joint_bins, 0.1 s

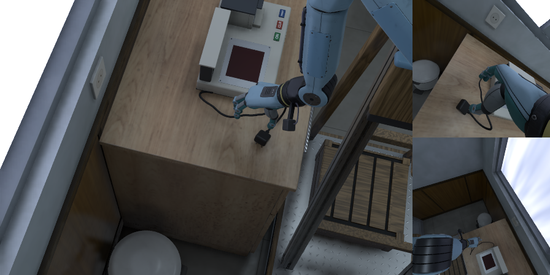R joints 112 52 5 140 -7 -48 -4, 85 -481 127, 4 -1 -100, -15 -99 0, 73, tips 15 3 124, 23 91 126, 6 91 125, -10 40 66, -22 39 59. Torso joints 879. Camera 768 -522 1379, -43 -5 -90, -23 97 6

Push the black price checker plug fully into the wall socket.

127 131 123 129 119 122 141 192 128 128 128 128 128 128 128 128 128 128 128 128 128 128 128 128
